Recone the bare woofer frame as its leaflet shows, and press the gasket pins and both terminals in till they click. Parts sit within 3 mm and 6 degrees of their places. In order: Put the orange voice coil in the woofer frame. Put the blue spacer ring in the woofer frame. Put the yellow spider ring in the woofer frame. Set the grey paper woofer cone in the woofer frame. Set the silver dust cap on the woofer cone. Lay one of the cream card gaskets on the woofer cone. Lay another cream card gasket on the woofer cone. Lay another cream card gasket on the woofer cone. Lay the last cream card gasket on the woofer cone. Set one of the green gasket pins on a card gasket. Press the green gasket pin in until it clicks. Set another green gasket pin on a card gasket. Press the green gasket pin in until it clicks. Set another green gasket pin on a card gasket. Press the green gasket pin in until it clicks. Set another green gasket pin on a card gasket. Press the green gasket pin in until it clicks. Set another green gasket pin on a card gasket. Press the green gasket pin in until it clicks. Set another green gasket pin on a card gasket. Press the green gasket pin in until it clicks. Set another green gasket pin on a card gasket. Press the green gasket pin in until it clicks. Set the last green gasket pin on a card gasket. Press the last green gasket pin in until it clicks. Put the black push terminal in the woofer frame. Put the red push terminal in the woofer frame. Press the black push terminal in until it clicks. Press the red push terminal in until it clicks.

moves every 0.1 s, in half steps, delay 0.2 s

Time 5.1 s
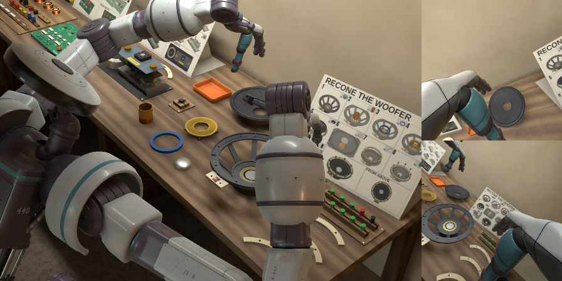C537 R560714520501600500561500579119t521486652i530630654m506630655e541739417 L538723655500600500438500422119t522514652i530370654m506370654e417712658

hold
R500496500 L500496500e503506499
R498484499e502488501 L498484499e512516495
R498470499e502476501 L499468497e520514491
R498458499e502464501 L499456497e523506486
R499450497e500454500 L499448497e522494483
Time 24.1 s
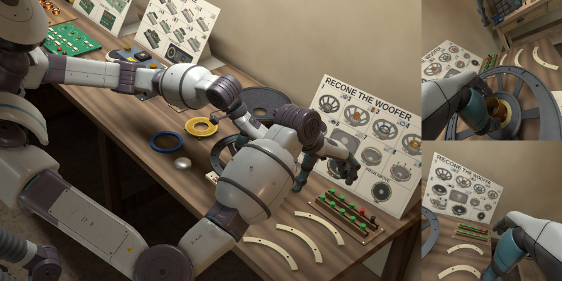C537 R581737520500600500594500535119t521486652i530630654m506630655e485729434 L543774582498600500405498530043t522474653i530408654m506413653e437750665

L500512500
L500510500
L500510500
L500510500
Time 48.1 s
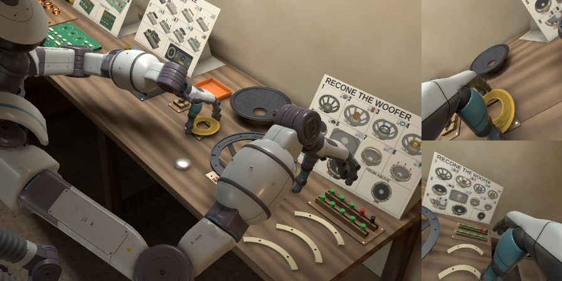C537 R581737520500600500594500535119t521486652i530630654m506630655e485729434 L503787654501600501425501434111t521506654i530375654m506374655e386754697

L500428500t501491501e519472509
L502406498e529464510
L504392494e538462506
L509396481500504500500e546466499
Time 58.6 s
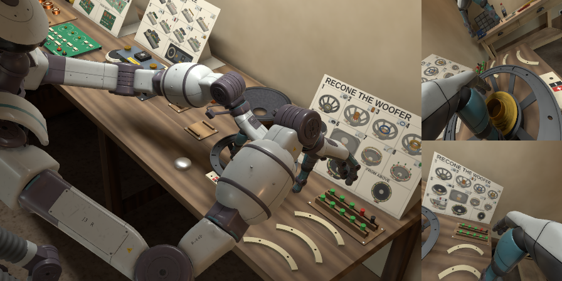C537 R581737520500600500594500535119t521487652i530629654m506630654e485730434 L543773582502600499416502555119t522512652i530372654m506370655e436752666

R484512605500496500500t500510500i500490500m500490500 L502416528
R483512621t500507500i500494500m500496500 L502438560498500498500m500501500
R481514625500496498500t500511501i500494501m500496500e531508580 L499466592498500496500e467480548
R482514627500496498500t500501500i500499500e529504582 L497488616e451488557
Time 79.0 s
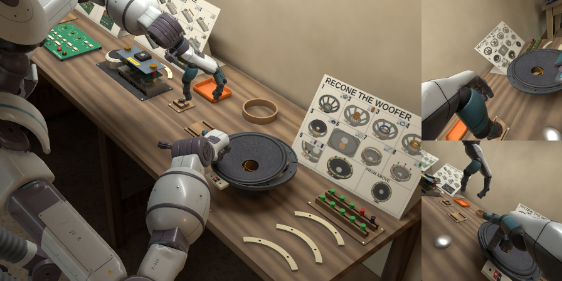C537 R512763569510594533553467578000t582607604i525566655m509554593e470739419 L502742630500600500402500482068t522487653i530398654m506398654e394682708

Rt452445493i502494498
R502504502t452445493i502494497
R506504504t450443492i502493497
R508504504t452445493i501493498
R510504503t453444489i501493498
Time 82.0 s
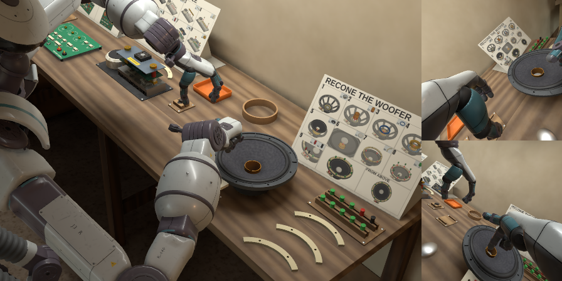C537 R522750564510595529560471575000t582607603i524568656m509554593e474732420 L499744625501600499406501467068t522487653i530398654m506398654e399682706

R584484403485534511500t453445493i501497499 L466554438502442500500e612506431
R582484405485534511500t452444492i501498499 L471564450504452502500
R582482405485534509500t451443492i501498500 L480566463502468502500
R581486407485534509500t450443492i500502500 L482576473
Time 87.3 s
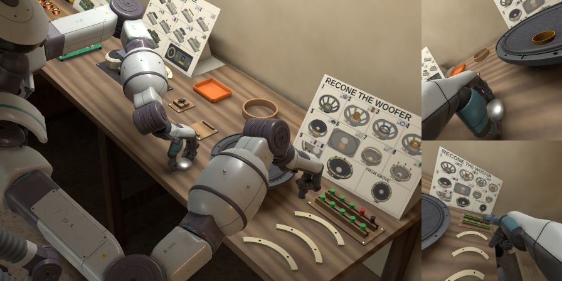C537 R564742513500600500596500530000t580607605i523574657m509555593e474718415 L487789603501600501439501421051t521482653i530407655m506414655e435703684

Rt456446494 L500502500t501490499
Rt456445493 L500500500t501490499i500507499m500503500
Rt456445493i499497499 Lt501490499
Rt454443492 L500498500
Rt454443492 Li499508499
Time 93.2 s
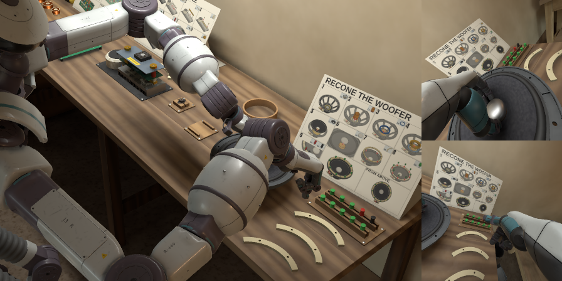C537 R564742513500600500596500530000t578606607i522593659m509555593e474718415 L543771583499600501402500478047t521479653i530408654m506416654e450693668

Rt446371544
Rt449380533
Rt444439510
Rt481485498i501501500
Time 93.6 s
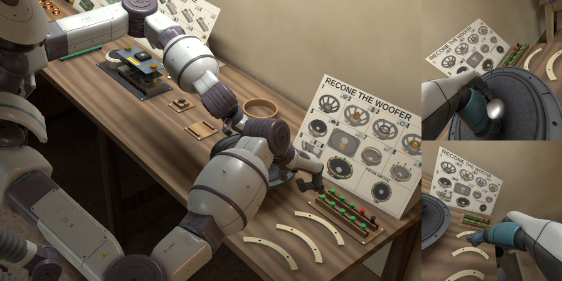C537 R564742513500600500596500530055t564517651i521630653m509555593e474718415 L543771583499600501402500478047t521479653i530408654m506416654e450693668

Rt492497500
Rt494501501 Li500507499
R508510506500494500500t496513501i500496501 Lt500495500i500503500m500501500
R523526515500482500500t499516502i500493502 L500498500t500501500i500499500m500499500
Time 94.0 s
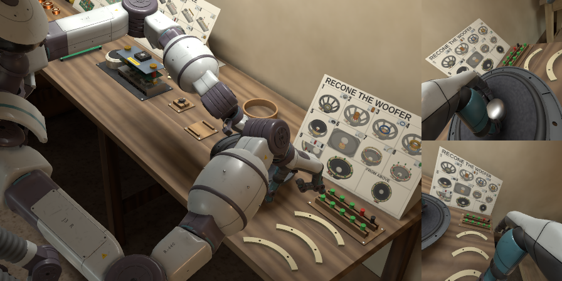C537 R564742513500600500596500530087t524485650i521631652m509555593e474718415 L543771583499600501402500478047t521479653i530408654m506416654e450693668

R538550526500468500500t499516501i499491503 L500498500
R546572533500456500500t500513501i500490502 L500498500t500501500m500499500
R544586531500458500500t500511499i500489501 L500488500t500501500i500499500m500499500
R537588524502470500500t500511494i500490499 L500470500t500502500i500498500m500498500
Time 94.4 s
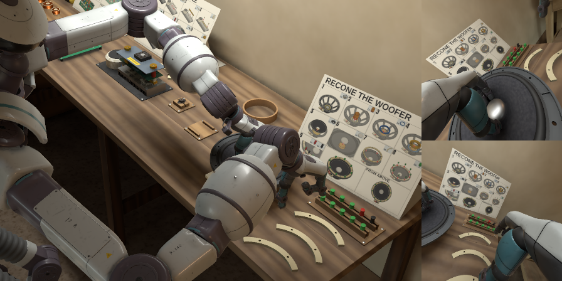C537 R569749516500600500589501545065t522503652i521623655m509555593e475720418 L543771583499600501402500478049t521481653i530407655m506415654e449693668

R525588517502484498500t501512487i500492499e505530518 L500448500t500505500i500495500m500493500
R515592511t502511482i500492499e499530512 L498432500t500503500m500489500e496460504
R506592506t502507487i500491496e494532506 L489424511t500501500m500490501e485456513
R502594502t501507493i501490490e490534505 L476426528t500498500e472460532
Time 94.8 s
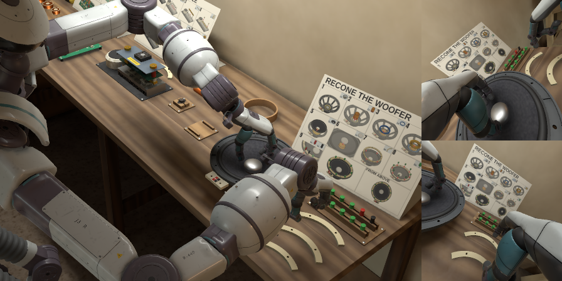C537 R577768521500600499579501561042t523519643i521609655m509555593e478728424 L543764583500600501402500478056t521484653i530404655m506410654e449690669

R500580502t500506498i502491485e492528502 L453446555500502500500e447470555
R500558502i503492485 L431464580m500499500e423482579
R498532502t500505500i503492491 L416478595498502502500e405492590
R498510502500500500500t500504500i502491496 L414482597498502502500e397492586
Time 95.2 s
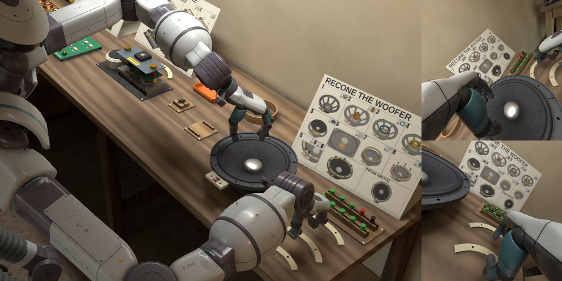C537 R577786521500600500579500561027t524528633i523595641m509555593e477734425 L536750590500600501402501479060t521483653i530402655m506402655e442682675

R500498500t500495503i500499500 L416478597e391492583
Rt501507497i501489496m500500497 L414482597500502502500e386502575
Rt500501499i500497500m500499500 L417486591500504502500e386506565
Rt500504498i501495499m500500499 L425486585e391504555
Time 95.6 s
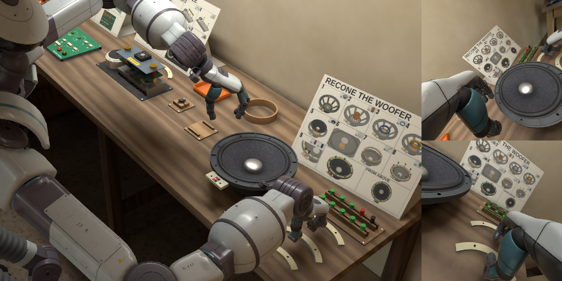C537 R577788522500600500579500561022t524529635i525588635m509555593e477735425 L518745611501600500402501480060t521482653i530402655m506402655e421680693

Rt501510497i502490497m500500498 L440488568e410506541
Rt500500501i500501501m500500501 L459492549e437504526
Rm500500502 L479494525
Rt499494502 L493500510
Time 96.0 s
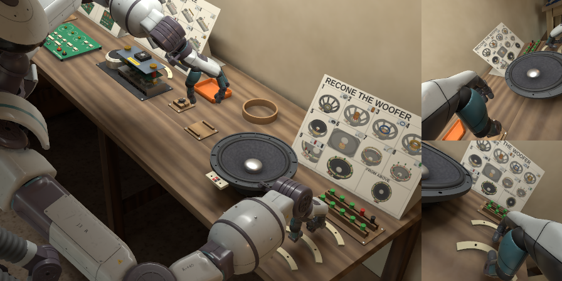C537 R577789522500600500579500561007t525538631i527577632m509554591e476736425 L504742627501600500402501482060t521482653i530402655m506402655e399682706

hold
hold
hold
Lt500501500i499498500m500501499
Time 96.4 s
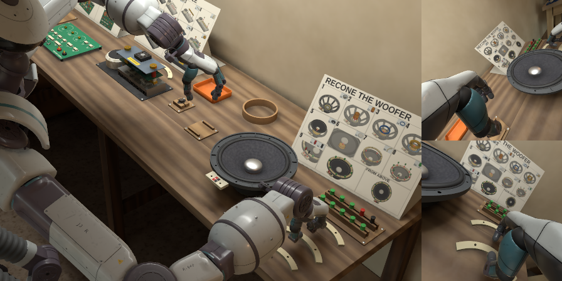C537 R577789522500600500579500561015t524533633i526583635m509554593e476735425 L502742630500600500402500482060t521482653i530402655m506402655e394682707

Lt500508501i498489502m500516492
Lt500520501i495479501m501535472
Lt500527499i493477499m502540450
Lt500523498i494481497m503525455
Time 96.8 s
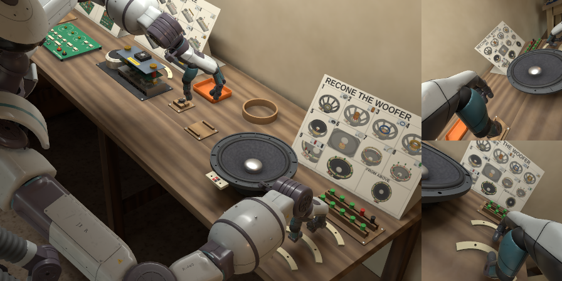C537 R577789522500600500579500561016t524533633i526583635m509554593e476735425 L502742630500600500402500482063t521487654i528394656m506412649e394682707

Li497489497m501509473
Lm501503490
Lm500500493
hold
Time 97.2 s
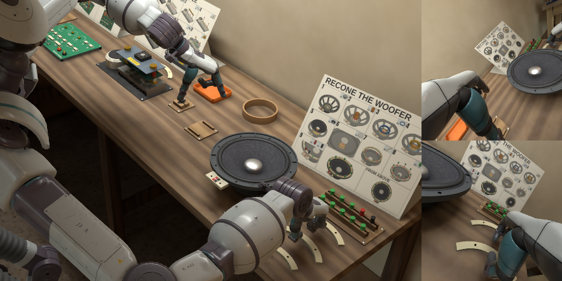C537 R577789522500600500579500561016t524533633i526583635m509554593e476735425 L502742630500600500402500482084t521513652i522373654m508446599e394682707

R502502500
R502508500
R502512500500498500500
R502512500
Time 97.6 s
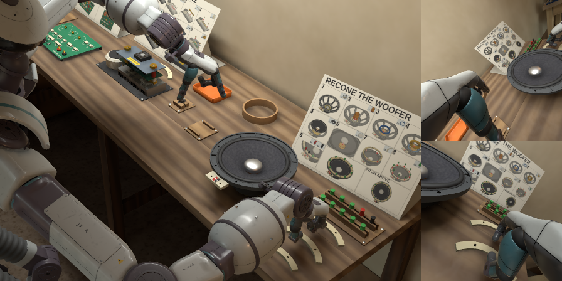C537 R577789522500600500579500561016t524533633i526583635m509554593e477735425 L502742630500600500402500482084t521514652i522373654m508446593e394682707

R504510498
R504512498
R502512500
R500512500
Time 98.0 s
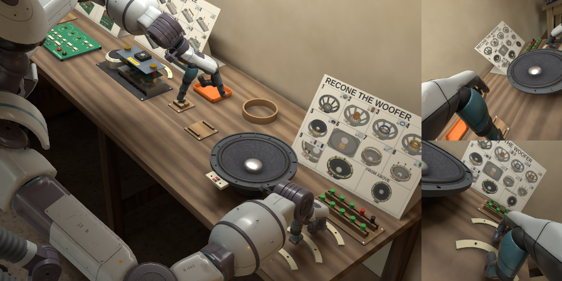C537 R578791521500600500579500562016t524533633i526583635m509554593e476736426 L502742630500600500402500482084t521514652i522373654m508445593e394682707

R500510500
R500512500
R500512500
R500512500
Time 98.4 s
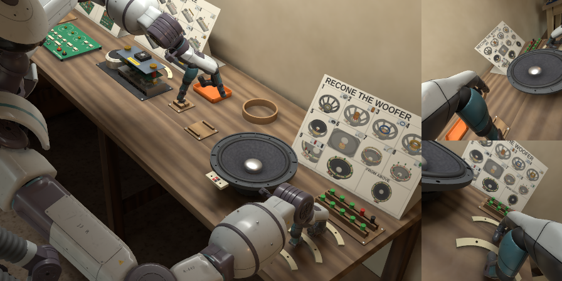C537 R578794521500600500579500562016t524533633i526583635m509554593e476737426 L502742630500600500402500482084t521514652i522373654m508445593e394682707

R500500500
hold
hold
hold
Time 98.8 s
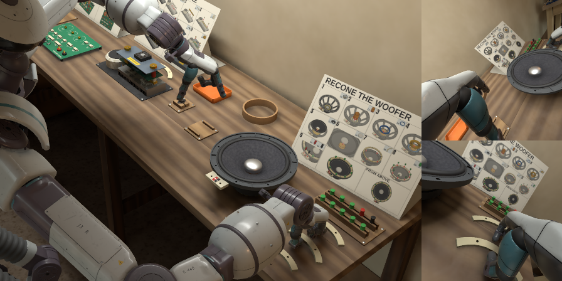C537 R578795521500600500579500562016t524533633i526583635m509554593e476738426 L502742630500600500402500482084t521514652i522373654m508445593e394682707

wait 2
Rt500502500i500498500 Lt500499501i499502501
Rt500505500i500495500 Lt500495501i499505501
Lt501492502i500509501
Ri501495500 Lt500489501i500510500
Ri501495500 Lt500489501i500510500
Rt500501500i501495500 Lt500492500i500510500
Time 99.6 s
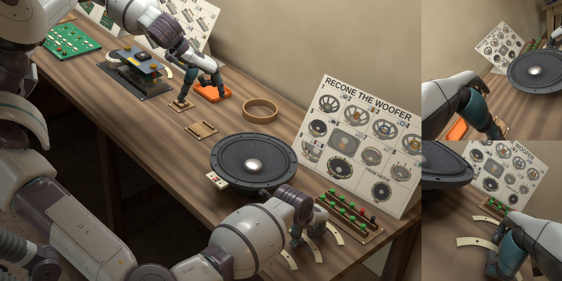C537 R578795521500600500579500562009t524537633i526579635m509554593e476738426 L502742630500600500402500482075t521508653i521381655m508445593e394682707

Rt500502500i500495500 Li500510500
Rt500503500i500495500 Lt500498498i500511494
Rt500499500i500499500 Lt500495499i501510488
Rt500501499i500499499m500500499 Lt500491500i502509484
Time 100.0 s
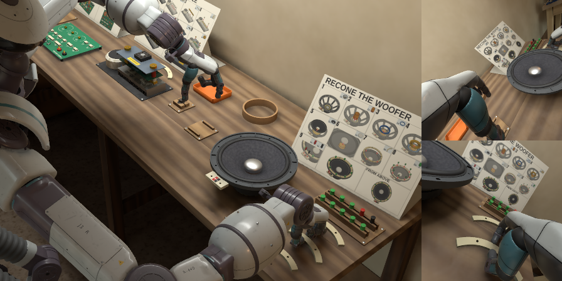C537 R578795521500600500579500562005t524539634i527574635m509554593e476738426 L502742630500600500402500482058t521498654i522394655m508445593e394682707

Rt501504498i501497498m500499496 Lt500491498i503508486
Rt501505497i501496497 Lt501490492i502509492
Ri501496498m500500496 Lt502489484i502510497
Rt500506498i500495498m500500496 Lt502489482i500503500
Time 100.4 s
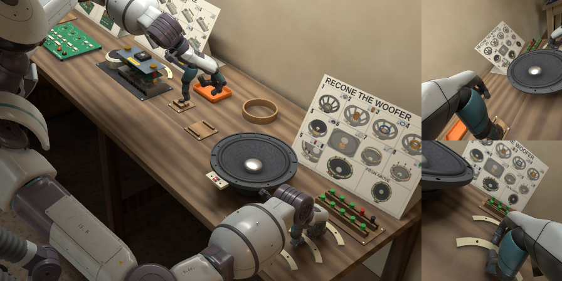C537 R578795521500600500579500562004t524539633i527573635m509554592e476738426 L502742630500600500402500482043t521490653i524407638m508445593e394682707

Rm500500496 Lt501491488i500504500
Ri501495498m500500496 Lt500491495i500502500
Ri501494498m500500496 Lt500497501i500501500
Lt500501501i500502499m500500498
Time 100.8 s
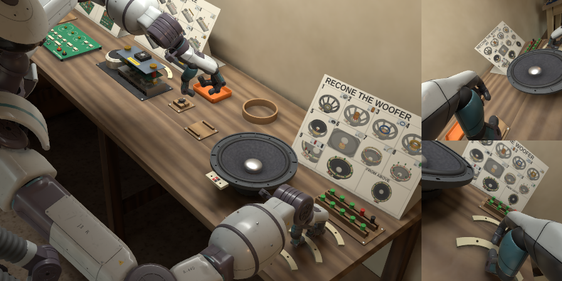C537 R578795521500600500579500562003t524540633i527573635m509554586e476738426 L502742630500600500402500482025t524476635i525414635m508446593e394682707

Rm500500496 Lt501500499i500501500m500500499
Lt500495498
Lt500497498i500501500
Rm500502498 Lt500496499i500503499m500500498
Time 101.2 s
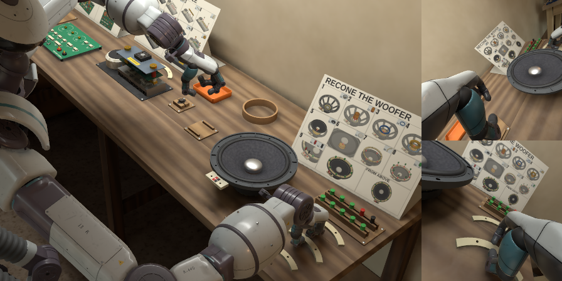C537 R578795521500600500579500562003t524540633i527572636m509554581e476738426 L502742630500600500402500482021t524472634i526417635m508446592e394682707

Lt500499500i500499500m500500501
Li500501500m500500501
Lt500499501i500498501
Lt500499500
hold
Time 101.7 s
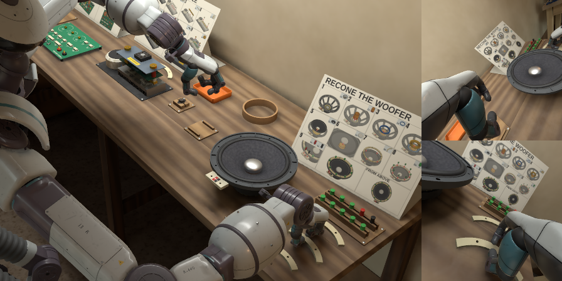C537 R578795521500600500579500562004t524540633i527572636m509556578e476738426 L502742630500600500402500482015t524467633i526416635m508446593e394682707

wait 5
R500498500
R500484500
R500462500
R500434500
R500414500
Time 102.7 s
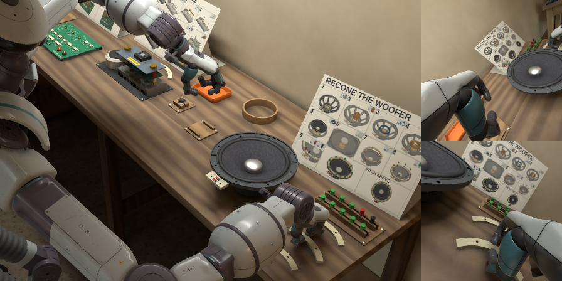C537 R578793521500600500579500562004t524540633i527572636m509556578e476737426 L502742630500600500402500482015t524467633i526416635m508446593e394682707

R500396502
R499388510e516460503
R498398526e523462513
R493418547e528472526
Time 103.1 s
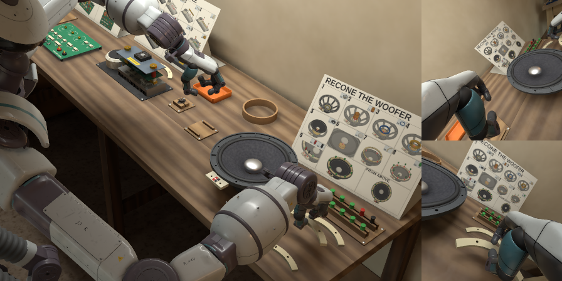C537 R578774522500600500579500562004t524540633i527572636m509556578e478732425 L502742630500600500402500482015t524467633i526416635m508446593e394682707

R488446573
R488464593500498500500
R485486613
R483494623e541506580
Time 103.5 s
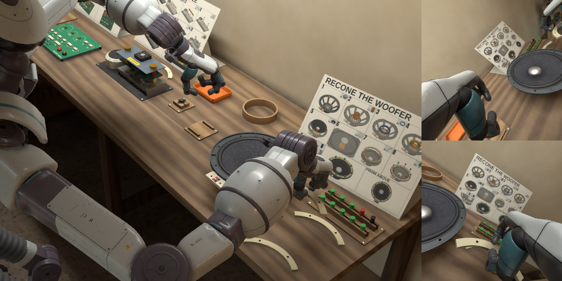C537 R576757536500600500578500562004t524540633i527572636m509556578e485727434 L502742630500600500402500482016t524467633i526416635m508446593e394682707

R482498627e541504586
R479498625e537504588
R480502627e534508592
R482498627e532504596
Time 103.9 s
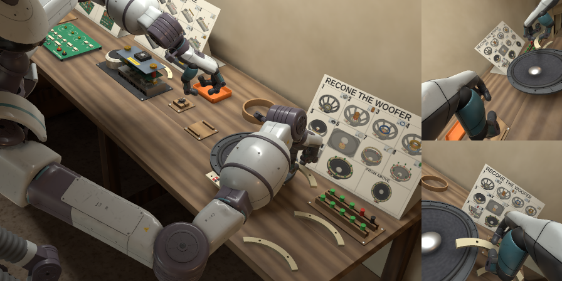C537 R572757562499600500578501563004t524540633i527572636m509556578e494728451 L502742630500600500402500482016t524467633i526416635m508446593e394682707

R480502627e528502599
R479502623
R484512601
R488528571t501505499i501494497
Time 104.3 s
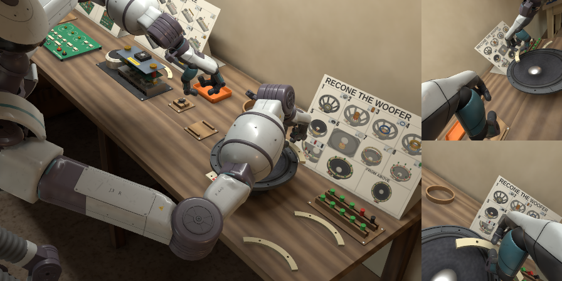C537 R569757589499600500578501563004t524540633i527572636m509556578e500728472 L502742630500600500402500482016t524467633i526416635m508446593e394682707

R494536536
R497536514
R500522502
hold
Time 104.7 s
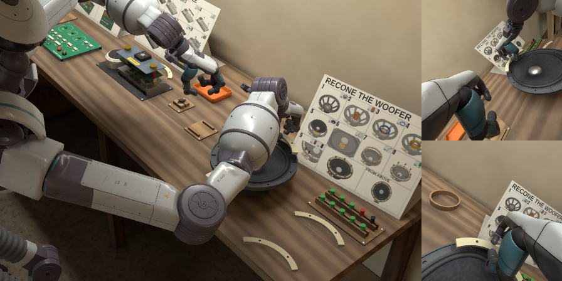C537 R567764599499600500578501562004t524540634i527572636m509556578e500732481 L502742630500600500402500482016t524467633i526416635m508446593e394682707

hold
hold
hold
R500504498498500498500
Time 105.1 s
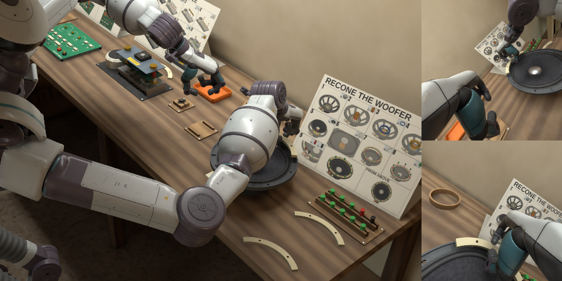C537 R567764600500600500578500563004t524540634i527572636m509556578e500732481 L502742630500600500402500482016t524467633i526416635m508446593e394682707

R498506498496498498500
R498508500494498498500
R500508502
R500510502
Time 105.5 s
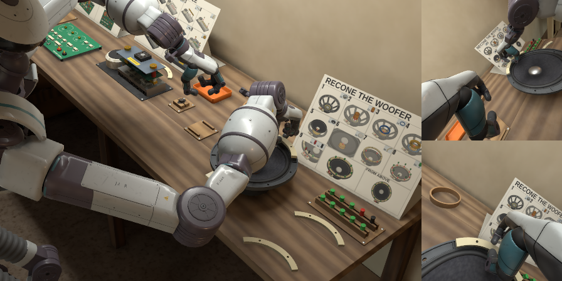C537 R567765599501600498577501563004t524540634i527572636m509556578e500733481 L502742630500600500402500482016t524467633i526416635m508446593e394682707

R500510500498500500500
R500512500
R500512500
R498510500
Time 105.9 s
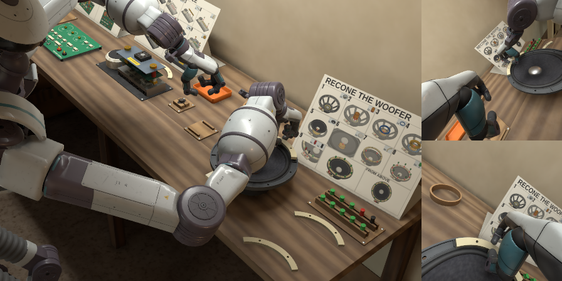C537 R567768599501600496577502563004t524540634i527572636m509556578e500733482 L502742630500600500402500482016t524467633i526416635m508446593e394682707

R500500500
R500500500
hold
hold
hold
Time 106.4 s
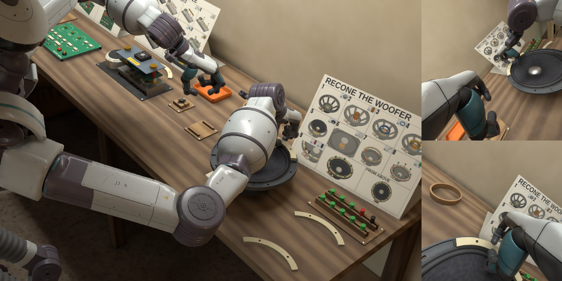C537 R567768599501600496577502563004t524540634i527572635m509556578e500733482 L502742630500600500402500482016t524467633i526416635m508446593e394682707

hold
R498500504500498500500
R496500506500494500500
hold
Rt500504499i501496498
Rt500501499i500498499
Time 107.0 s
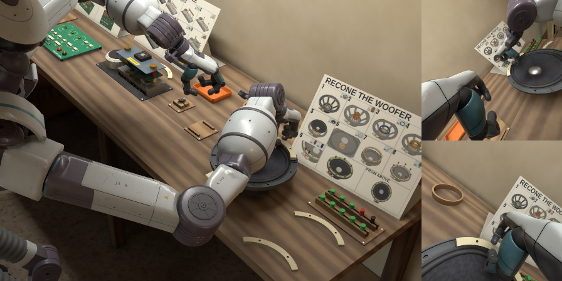C537 R567768600501600496576502565004t524540634i527572635m509556578e500733482 L502742630500600500402500482016t524467633i526416635m508446593e394682707

Rt500499500i500501500
hold
Rt500499500i500501500
Rt500499500i500501500
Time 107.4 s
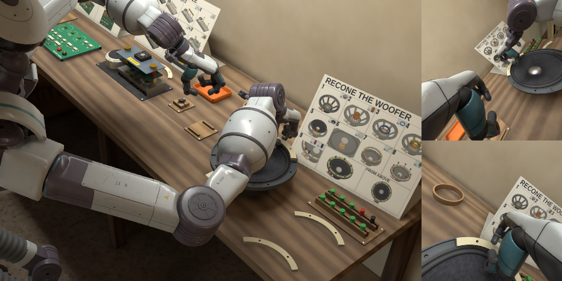C537 R567768600501600496576502565006t524539634i527573636m509556578e500733482 L502742630500600500402500482016t524467633i526416635m508446593e394682707

Rt500497500i499503500
Rt500494500i499509500m500499504
Rt500496500i499509500m500498508
Rt500499500m500498509
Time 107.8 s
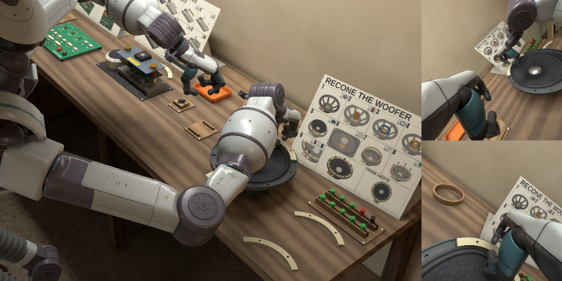C537 R566768600501600496576502565008t524537634i527575635m509556578e500733482 L502742630500600500402500482016t524467633i526416635m508446593e394682707

Ri500501500m500499509
Rm500500506
R500496500t500498500i500501500m500501504
R500480500m500501502
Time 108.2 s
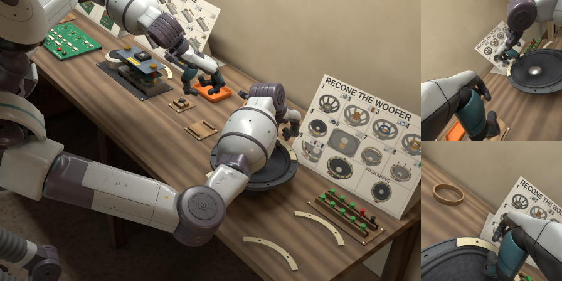C537 R567768600501600496576502565013t524534634i526582635m509553590e500733482 L502742630500600500402500482016t524467633i526416635m508446593e394682707

R500462498
R502450492500498500500
R505448480500494500500
R511466447502480500500
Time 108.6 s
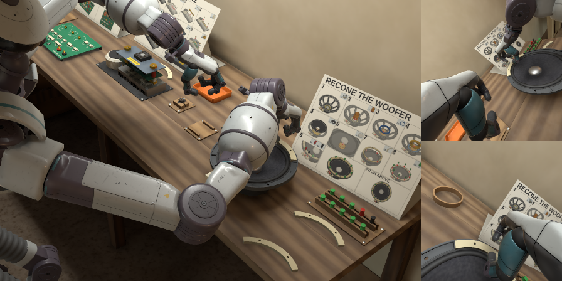C537 R567761599501600496575502566016t524533634i526584635m509554592e501731482 L502742630500600500402500482016t524467633i526416635m508446593e394682707

R519488413502468502500e489492422
R527500386502460504500e485496409
R531500378502456504500e481498413
R529504376502454504500e479502423
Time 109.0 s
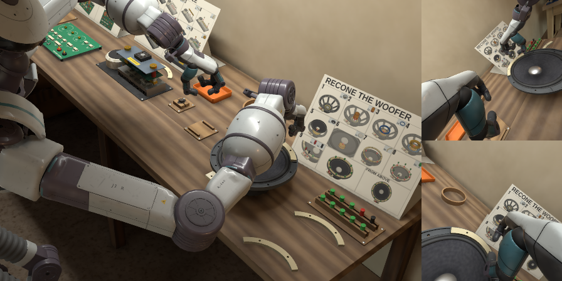C537 R569757587502600497564501577016t524533634i526584635m509554592e500729473 L502742630500600500402500482016t524467633i526416635m508446593e394682707

R527502380502454504500e480498435
R525514390502456504500
R522528404502458504500
R518544429502470504500
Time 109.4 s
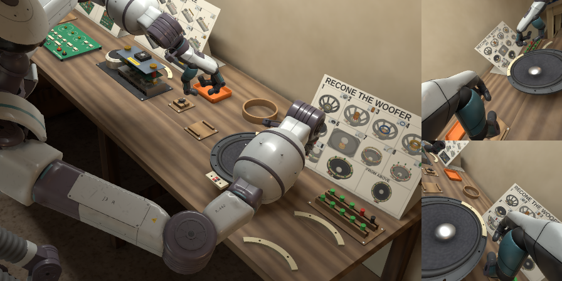C537 R575757562502600499535500594016t524533634i526584635m509554592e496728457 L502742630500600500402500482016t524467633i526416635m508446593e394682707

R513556449500484502500
R506572470
R503580484
R502588494e488530499
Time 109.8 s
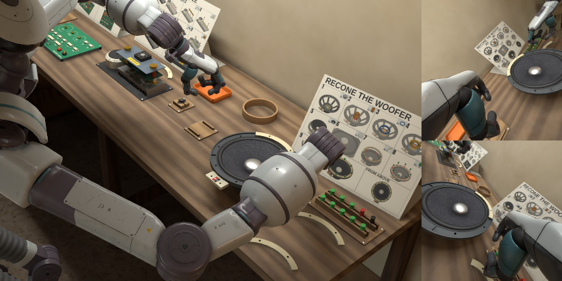C537 R578769547501600500517499598016t524533634i526584635m509554592e492733451 L502742630500600500402500482016t524467633i526416635m508446593e394682707

R502586498e490528503
R500568500e492524502
R500548500500500500500
R500522500
